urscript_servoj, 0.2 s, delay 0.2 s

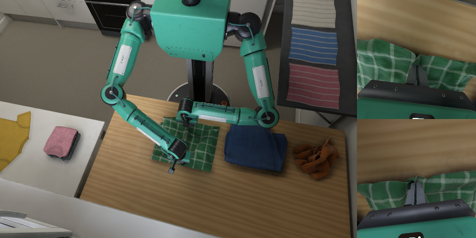R joints 77 6 -104 72 81 -71 -114, 609 46 809, 0 1 -100, 4 -100 -1, 2. L joints 54 26 -87 115 55 -92 90, 402 37 810, 0 0 -100, -3 100 0, 5. Torso joints 675. Base. Camera 896 216 1984, -40 -19 -90, -24 97 -9
servoj([1.3379, 0.1115, -1.8074, 1.2574, 1.4200, -1.2451, -1.9870]) # right
rq_move(250) # right
servoj([0.9383, 0.4495, -1.5164, 2.0144, 0.9526, -1.6095, 1.5704]) # left
rq_move(244) # left
set_torso([0.675])
set_base([0.000, 0.000, 0.0000])

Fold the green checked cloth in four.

servoj([1.3816, 0.1312, -1.7756, 1.3058, 1.4417, -1.2946, -1.9724]) # right
rq_move(255) # right
servoj([0.9764, 0.4436, -1.4758, 2.0643, 1.0092, -1.6791, 1.5983]) # left
rq_move(239) # left
set_base([0.000, 0.000, -0.0001])
